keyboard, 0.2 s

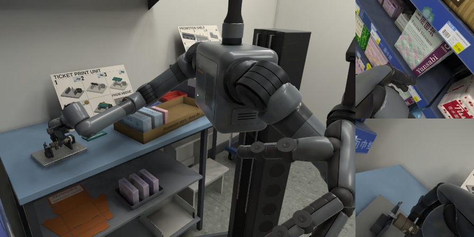R -482 474 880, -21 96 19, -73 -28 62, 16, tips 17 29 123, 25 62 124, 6 62 124, -13 41 58. L 97 193 232, -91 40 11, -7 -41 91, 96, tips 17 13 122, 29 -106 123, 6 -107 125, -18 -107 121. Camera 542, 0 39 92, 100 0 0

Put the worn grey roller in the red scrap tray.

R> r17 x15
